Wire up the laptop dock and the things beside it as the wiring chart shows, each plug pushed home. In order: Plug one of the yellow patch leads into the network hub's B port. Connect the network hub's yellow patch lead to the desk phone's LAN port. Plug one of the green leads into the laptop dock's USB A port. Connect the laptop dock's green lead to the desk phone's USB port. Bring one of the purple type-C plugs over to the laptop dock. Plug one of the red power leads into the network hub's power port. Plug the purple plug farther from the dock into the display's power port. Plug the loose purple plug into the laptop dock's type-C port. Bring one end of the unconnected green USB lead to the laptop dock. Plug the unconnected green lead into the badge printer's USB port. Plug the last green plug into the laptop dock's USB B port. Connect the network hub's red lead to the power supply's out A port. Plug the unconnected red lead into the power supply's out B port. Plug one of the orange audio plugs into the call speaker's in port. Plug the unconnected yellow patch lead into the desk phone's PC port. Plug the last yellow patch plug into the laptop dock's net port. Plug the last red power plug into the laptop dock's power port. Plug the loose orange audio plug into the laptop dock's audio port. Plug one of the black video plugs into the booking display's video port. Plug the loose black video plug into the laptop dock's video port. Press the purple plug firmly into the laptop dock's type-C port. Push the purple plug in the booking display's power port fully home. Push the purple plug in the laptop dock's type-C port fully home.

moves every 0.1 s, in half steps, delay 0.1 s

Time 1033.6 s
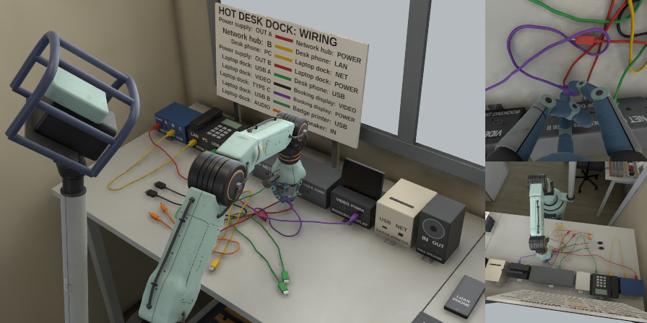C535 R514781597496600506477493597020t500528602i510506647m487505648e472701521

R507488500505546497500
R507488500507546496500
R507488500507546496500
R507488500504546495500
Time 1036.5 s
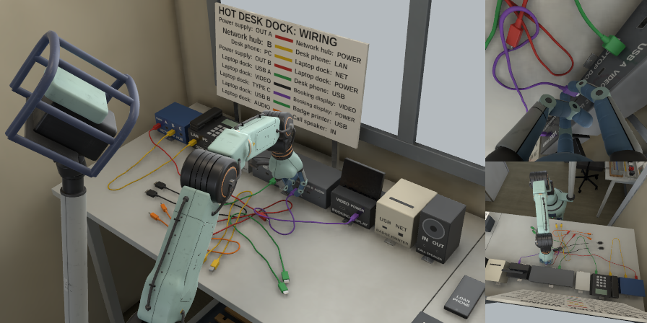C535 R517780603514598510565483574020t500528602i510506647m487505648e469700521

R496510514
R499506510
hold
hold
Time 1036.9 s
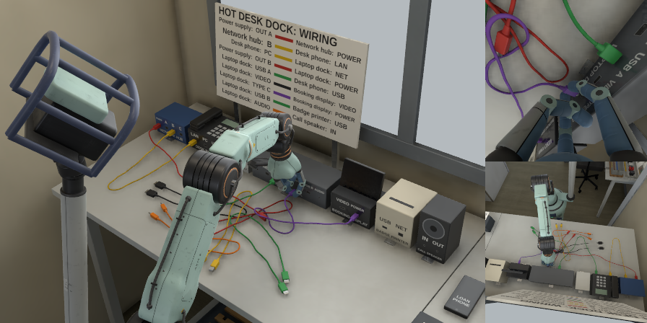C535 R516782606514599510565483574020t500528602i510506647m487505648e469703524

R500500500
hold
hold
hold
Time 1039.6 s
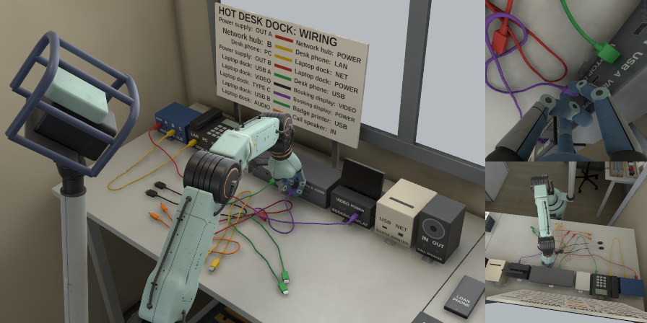C535 R516782607514599510565483574020t500528602i510506647m487505648e469703524

hold
hold
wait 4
R501500502
hold
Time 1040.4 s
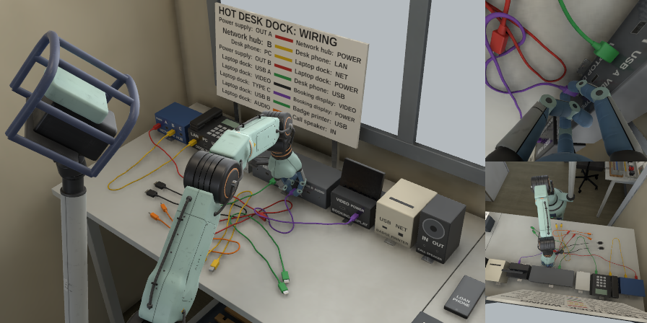C535 R516782607514599510566483573020t500528602i510506647m487505648e469703525

R501500502
hold
R501500502
R501500502
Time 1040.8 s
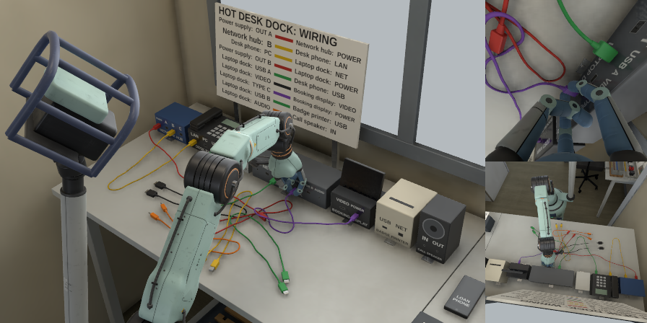C535 R517782607514599510566483573020t500528602i510506647m487505648e470704525

R501500502
R502500503
hold
hold
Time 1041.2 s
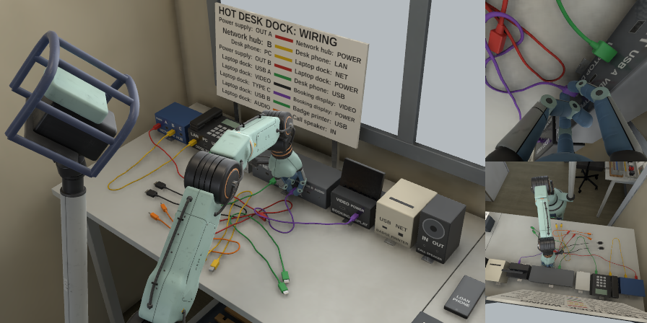C535 R517782607514599510566483573020t500528602i510506647m487504648e470704525

R504500502
hold
hold
hold
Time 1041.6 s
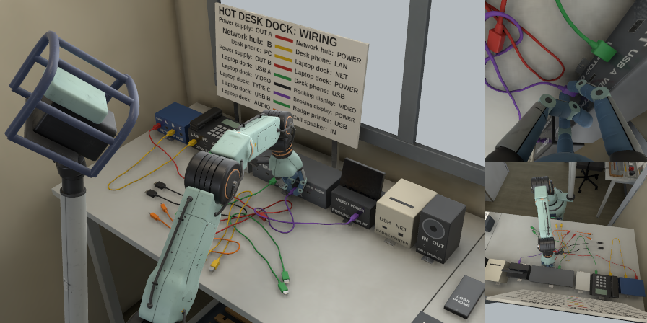C535 R517782608514599510566483573019t500528602i510505647m487504648e470704525

hold
hold
R503502501500498500500
R503502501500496500500
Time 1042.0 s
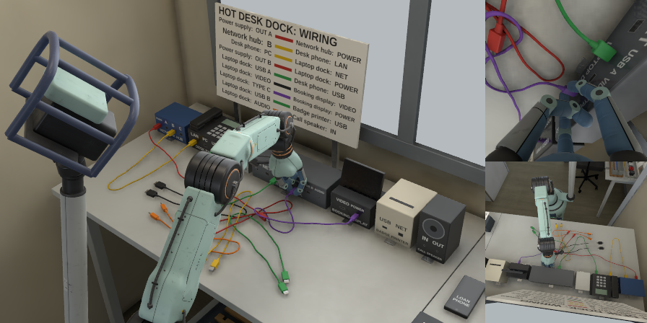C535 R517782608514599510566483574019t500528602i510505647m487504648e470704525

R504500500502494499500
R504500500502494499500
R503500501502500499500
R500502504502506499500
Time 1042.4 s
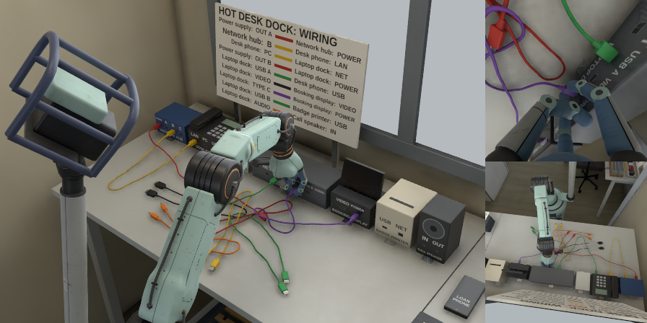C535 R517782607514598511563483576019t500528602i510505647m487504648e470704525

R500500504502508499500
R500500504500508500500
R500500504500510500500
R500502504502508499500
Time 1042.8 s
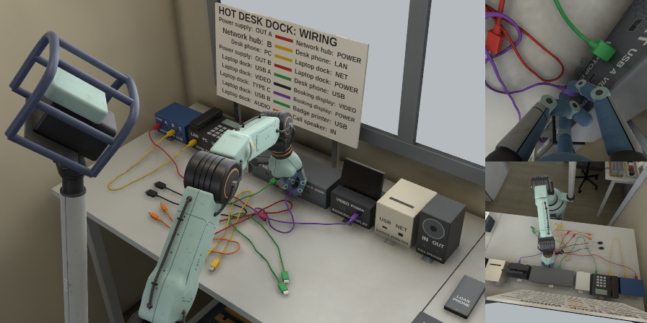C535 R517782608515598510567482572019t500528602i510505647m487504648e470704525

R501500502502502499500
R503500501502494499500
R504500500502492499500
R504500500502492499500
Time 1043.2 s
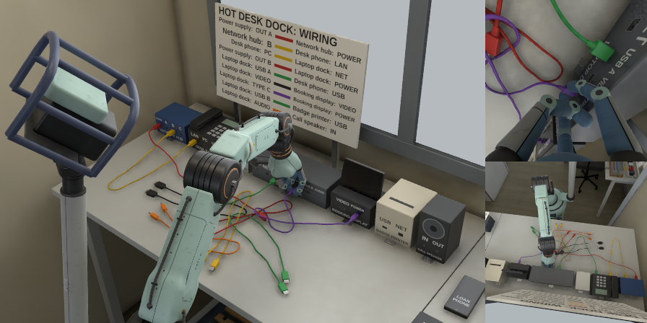C535 R517782608515598512567481572019t500528602i510505647m487503648e469703525

R504502500501490497500
R504500500501492497500
R504500502502498499500
R502500503502504499500
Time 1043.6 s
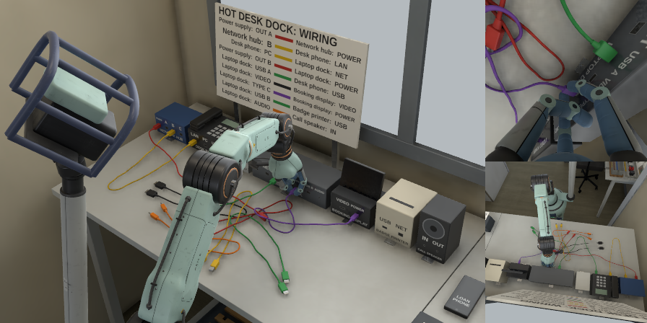C535 R517782607516598513563480575019t500528602i510505647m487503648e469702524

R500500504500508500500
R500500504500510500500
R500500504500510500500
R500500504500508500500
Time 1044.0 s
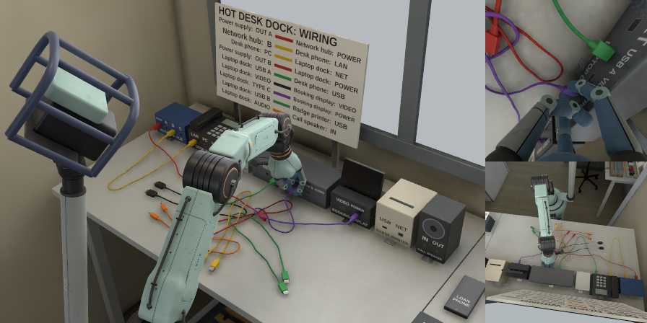C535 R517782608516598512567480571019t500528602i510504647m487503648e469703524

R504500502502502499500
R504500500502494499500
R504500500500492500500
R504500500500494500500
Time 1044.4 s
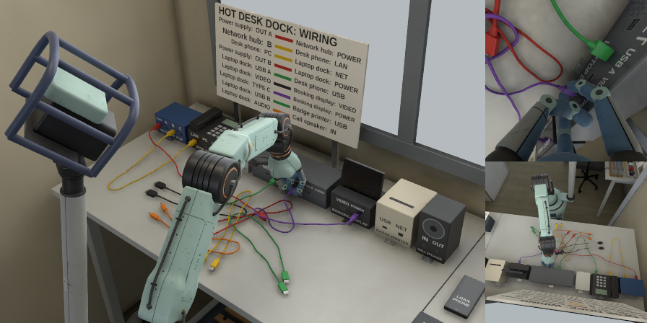C535 R517782608517598513567479572019t500528602i510504647m487503648e469703524

hold
hold
hold
hold
hold
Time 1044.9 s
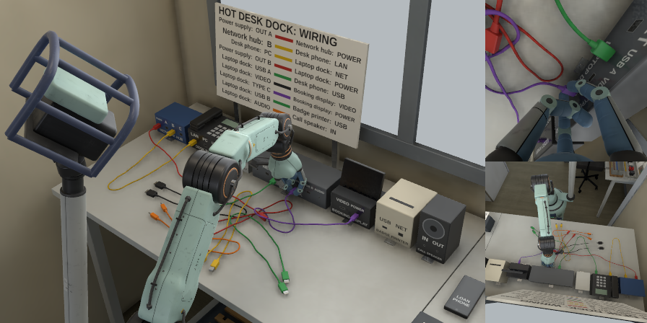C535 R517782608516598513565480573019t500528602i510504647m487503648e469702524

R504500502500498500500
R505500501502494499500
R504500500502492499500
R504500500502494499500
R504500502502500499500
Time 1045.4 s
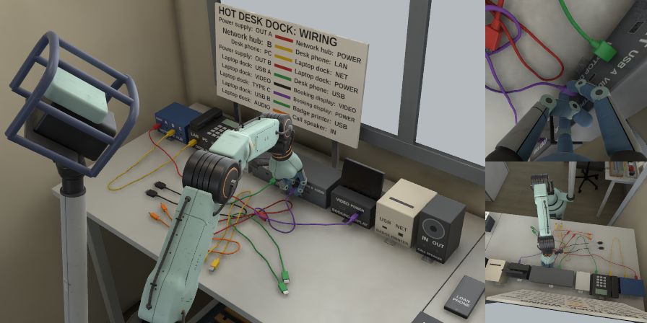C535 R517782607516598514563479575019t500528602i510504647m487503648e469702523

R502500503502506499500
R500500504499508498500
R501500506499508498500
R501502506502508499500
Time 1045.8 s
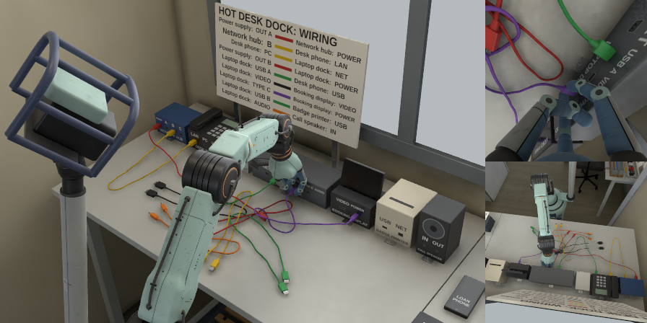C535 R517782608517598514564478573019t500528602i510504646m487503648e469702523

R500500504502508499500
R502500503502502499500
R505502501502494499500
R507500500502490499500
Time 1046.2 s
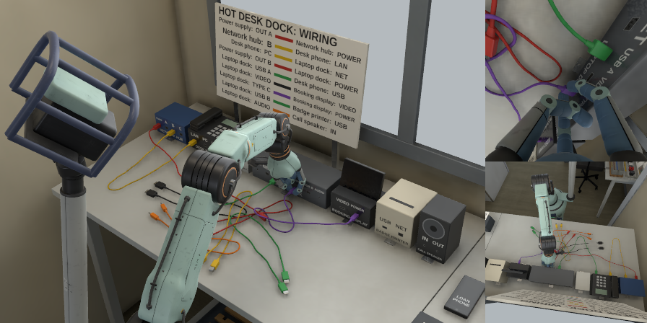C535 R517782608518597514567478571019t500528602i510504646m487502648e469702524

R507500500502490499500
R507500500502490499500
R505500501502490499500
R504500502502498499500
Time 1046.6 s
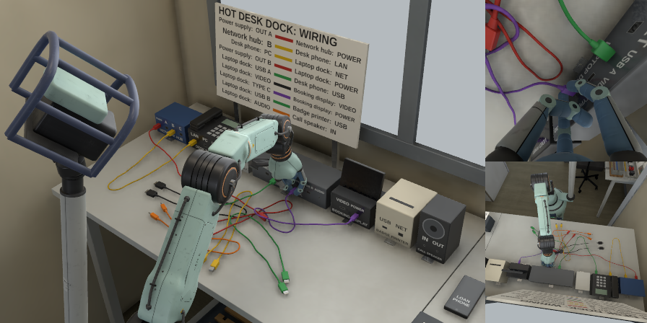C535 R517782608517597516562477575019t500528602i510503646m487502648e469701522

R502500503500506500500
R501500506500508500500
R501502506501508497500
R501502506501510497500
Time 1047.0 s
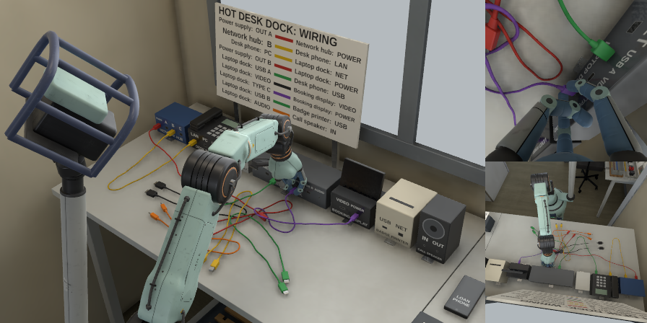C535 R517782608517597516563477574018t500528602i510503646m487502648e469701523

R502500503500508500500
R504500502500500500500
R505500501500494500500
R505500501502492499500
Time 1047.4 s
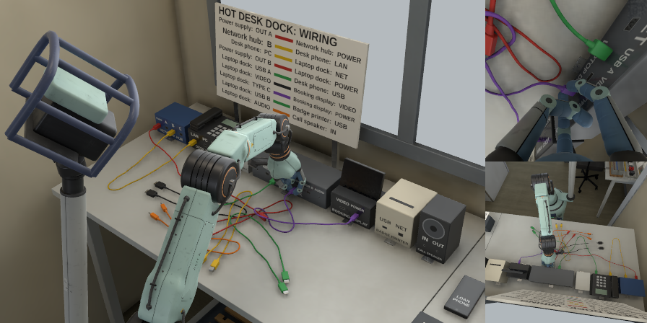C535 R517782608519597515566476572019t500528602i510503646m487501648e468702523

R505502501502494499500
hold
R504500502500500500500
hold
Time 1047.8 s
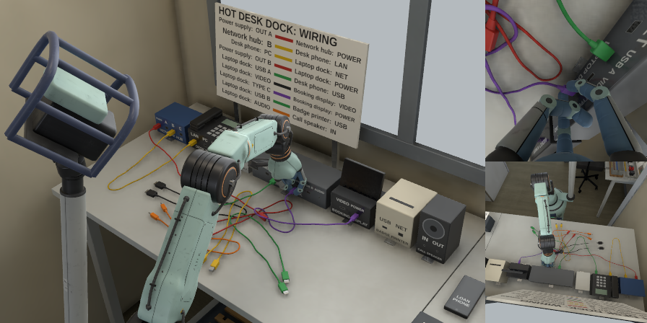C535 R517782608518597516563476574018t500528602i510503646m487501647e468701523

hold
hold
R504500502497500502500
R505500504494500506500
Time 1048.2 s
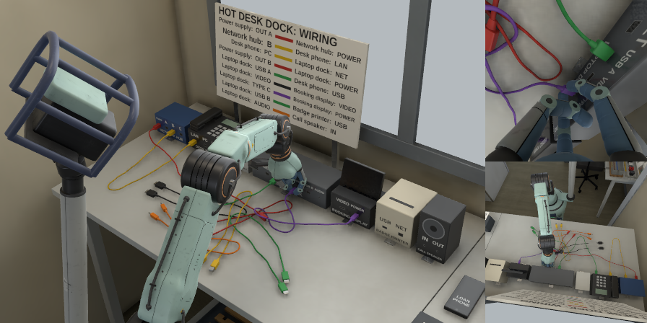C535 R517782608518597516563476574018t500528602i510503646m487501647e469701523

R505500504492500507500
R505498504
R504500502503500498500
R501504502511500491500
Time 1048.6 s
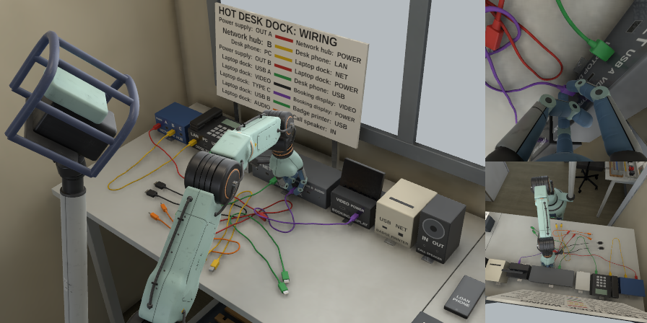C535 R517781608514598511564482575018t500528602i510503646m487501647e470704525

R501504502514500487500
R501504502514500487500
R504500502503500498500
R505496504492500507500
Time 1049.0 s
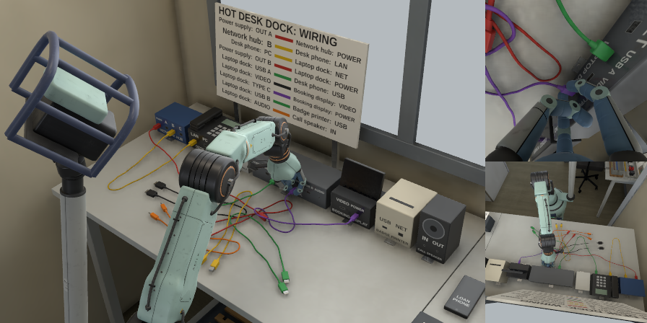C535 R517782608521596520562471573018t500528602i510503646m487501647e467699521

R506498506485500511500
R505496504487500510500
R504500502498500501500
R503504501509500492500
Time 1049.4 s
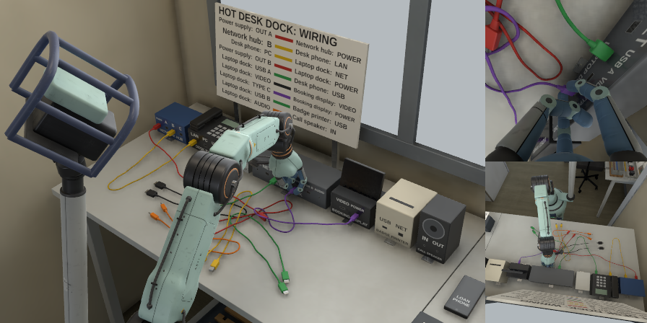C535 R517781608515598512564481575018t500528602i510503646m487501647e470704525

R501504502515500489500
R501504502515500489500
R504502502506500494500
R505498504497500502500
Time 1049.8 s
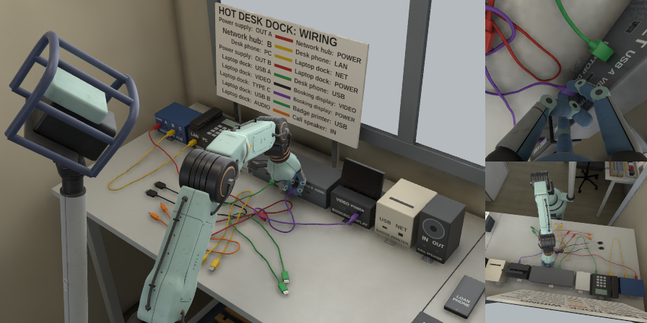C535 R517782608521596520562471573018t500528602i510503646m487501647e467699521

R505498504494500506500
R505498504494500506500
hold
hold
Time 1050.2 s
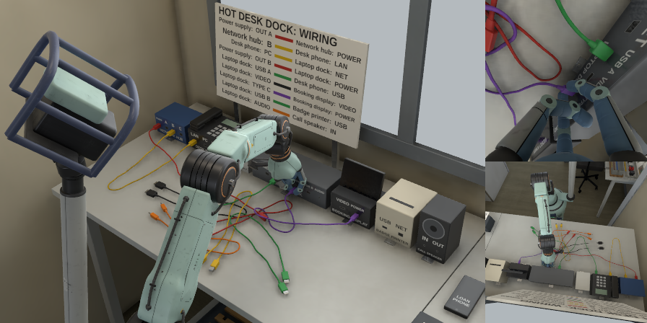C535 R517782608518597516563476574018t500528602i510503646m487501647e468701523

hold
hold
hold
hold
R504500502497500502500
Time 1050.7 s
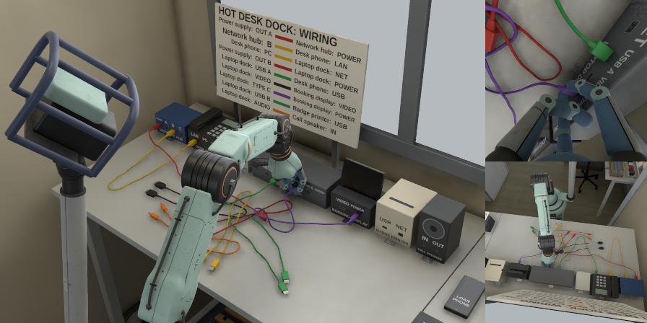C535 R517782608518597516563476574018t500528602i510503646m487501647e469701523

R505500504493500504500
R505500504492500507500
R505498504494500506500
R504500502503500498500
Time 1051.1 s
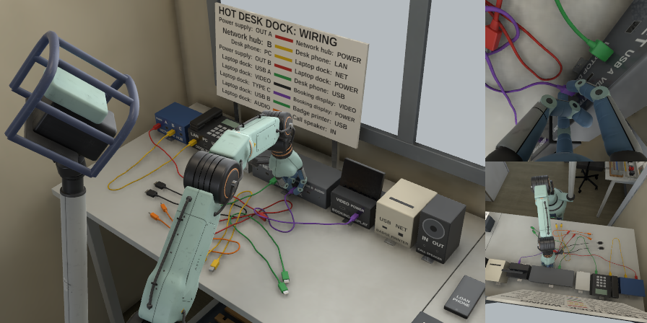C535 R517781608515598512564482575018t500528602i510503646m487501647e470704525

R503502501512500488500
R501504502515500486500
R501504502515500489500
R504502502503500498500
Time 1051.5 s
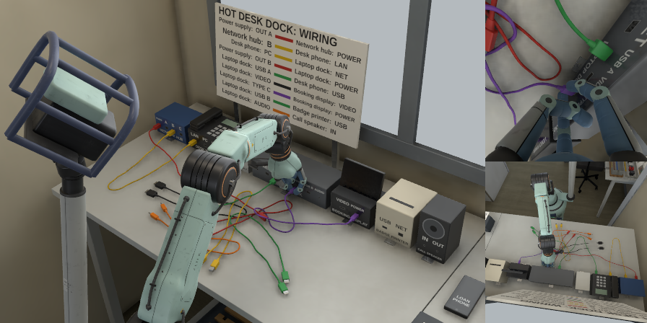C535 R517782608520597517563474573018t500528602i510503646m487501647e468701522

R505498504492500507500
R506496506485500511500
R507496505485500511500
R505500504497500502500
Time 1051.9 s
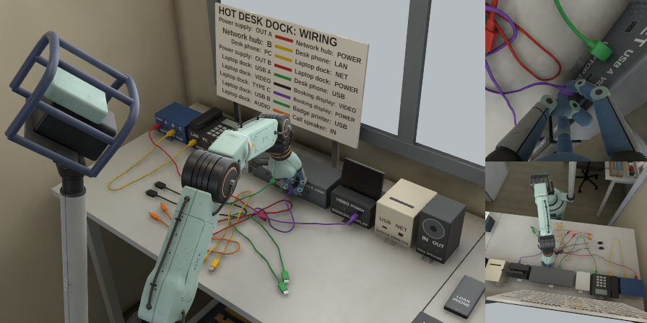C535 R517781608517598514564479574018t500528602i510503646m487501647e469703524

R503504501511500491500
R502504499518500487500
R501504502515500489500
R502502503504500495500
